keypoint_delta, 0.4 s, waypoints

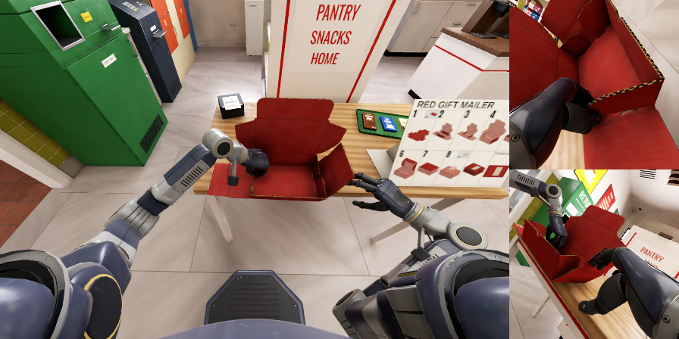R 313 473 276, -50 68 54, -46 -74 49, 72, tips 15 3 125, 24 89 126, 6 92 125, -10 40 66, -21 39 59. L 9 527 389, -2 98 20, -99 1 -16, 0, tips 14 -38 124, 20 -51 124, 4 -51 125, -12 -52 121, -28 -51 109. Base. Head 0 52. Camera 1344, 0 79 62, 100 0 0

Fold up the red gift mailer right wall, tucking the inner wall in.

R449455510539523465517535499t500496500i500511499m500503500r500500500l500500500 L500509500497501499497501499t502487496i500504499m501505498r500500500l500500500 B500500500 E499499
